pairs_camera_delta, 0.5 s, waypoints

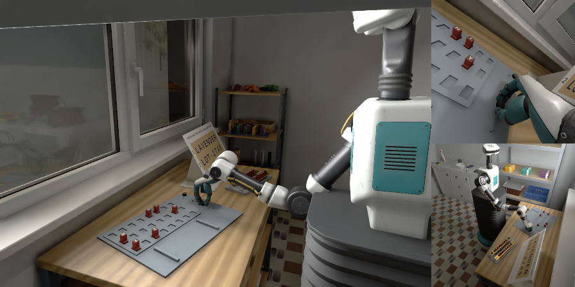R -54 246 1142, -1 97 24, -81 -15 57, 15, tips 15 29 124, 24 57 126, 7 61 125, -10 40 66, -22 39 59. Base. Camera 544, 2 -97 -25

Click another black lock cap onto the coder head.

position x=+0 y=-12 z=-3 rotation rx=+0.1 ry=+0.0 rz=+0.1 grip=-15 thumb thumb_x=+0 thumb_y=+5 thumb_z=-1 index index_x=-1 index_y=-2 index_z=-1 middle middle_x=+0 middle_y=-4 middle_z=+0 ring ring_x=+0 ring_y=+1 ring_z=-4 little little_x=+1 little_y=+0 little_z=-3 | base forward=+0 left=+0 turn_left=+0.0
